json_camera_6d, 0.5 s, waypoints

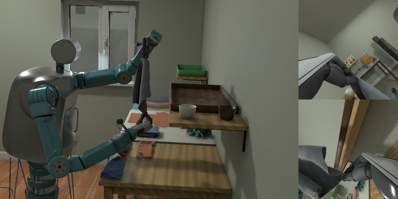R -21 74 1796, 5 -59 81, 100 4 -3, 0, tips 14 42 126, 20 51 126, 4 47 126. L -20 -209 1760, -13 88 -46, 8 48 88, 0, tips 15 -35 126, 22 -47 125, 5 -46 124. Base. Camera 710, 4 -98 -21
{"right": {"position": [-0.021, 0.074, 1.796], "rotation": [0.018, -0.808, -0.589, 0.999, 0.041, -0.027], "gripper": 0.000, "thumb": [0.014, 0.042, 0.126], "index": [0.020, 0.051, 0.126], "middle": [0.004, 0.047, 0.126]}, "left": {"position": [-0.020, -0.209, 1.760], "rotation": [-0.989, -0.078, 0.130, 0.077, 0.476, 0.876], "gripper": 0.000, "thumb": [0.015, -0.035, 0.126], "index": [0.022, -0.047, 0.125], "middle": [0.005, -0.046, 0.124]}, "base": [0.000, 0.000, 0.000]}

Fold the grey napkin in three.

{"right": {"position": [-0.029, 0.073, 1.794], "rotation": [0.032, -0.920, -0.391, 0.998, 0.011, 0.058], "gripper": 0.000, "thumb": [0.017, 0.067, 0.116], "index": [0.019, 0.034, 0.119], "middle": [0.005, 0.041, 0.122]}, "left": {"position": [-0.018, -0.198, 1.794], "rotation": [-0.991, -0.111, 0.071, 0.007, 0.489, 0.872], "gripper": 0.000, "thumb": [0.018, -0.062, 0.115], "index": [0.019, -0.033, 0.118], "middle": [0.005, -0.041, 0.121]}, "base": [0.000, 0.000, 0.000]}
